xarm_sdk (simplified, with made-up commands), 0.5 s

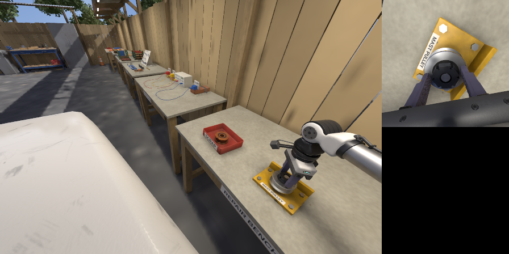R 698 -9 88, 0 -1 -100, 90 44 0, 56. Base. Camera 233 61 537, 58 56 -59, 69 -72 0
arm.set_servo_cartesian([697.5, -9.2, 87.9, -179.8, 0.4, 116.3])
arm.set_gripper_position(434)
base.move(0.0, 0.0, 0.0)

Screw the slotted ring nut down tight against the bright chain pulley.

arm.set_servo_cartesian([697.4, -9.3, 88.1, -179.7, 0.1, 179.5])
base.move(-0.1, 0.1, 0.0)
